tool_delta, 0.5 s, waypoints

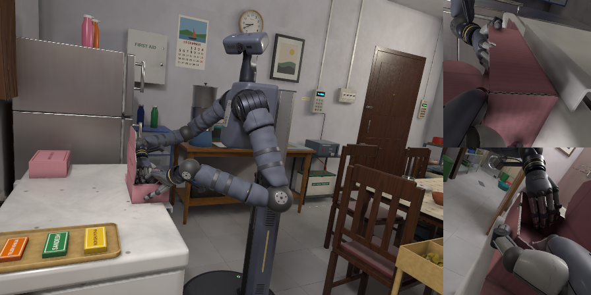R -280 434 1199, 22 94 -27, 29 -33 -90, 13, tips 73 79 78, 21 106 124, 6 107 125, -13 107 122, -31 103 102. L -234 407 995, -64 75 -16, 38 13 -91, 4, tips 9 -42 121, 20 -60 123, 4 -61 125, -13 -64 121, -28 -65 109. Base. Camera 1281, 2 19 98, 99 -10 0

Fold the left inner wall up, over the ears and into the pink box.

R499497507502502501487t498502500i500500500m501493501r501500499l500500500 L511502516499501501496t507499501i500497501m500503500r500501500l500502500 B500500500
